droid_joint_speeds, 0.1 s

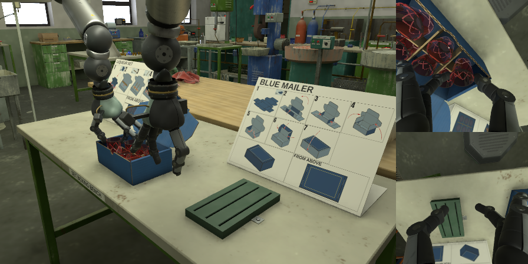R joints 110 70 -127 134 -71 -9 62, 355 -326 930, 1 0 -100, 3 100 0, 51, tips 0 -35 145, 23 98 133, 0 34 146, -23 103 129. L joints 96 7 -122 110 -65 -13 141, 428 41 866, 15 8 -99, -64 76 -4, 41, tips 0 31 145, 23 -97 134, 0 -28 146, -23 -103 128. Torso joints 790. Base. Camera -26 -822 1220, 65 68 -33, 72 -69 -1

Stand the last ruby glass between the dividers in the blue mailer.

[0.00, 0.00, 0.00, 0.00, 0.00, 0.00, 0.00, 0.59, 0.000, 0.000, 0.000, 0.000, 0.000, 0.000, 0.000, 0.000, 0.000, 0.000, 0.000, 0.000, -0.11, 0.00, -0.08, -0.06, 0.09, -0.15, -0.13, 0.79, 0.000, 0.000, 0.000, 0.000, 0.000, 0.000, 0.000, 0.000, 0.000, 0.000, 0.000, 0.000, 0.000, 0.000, 0.000, 0.00]
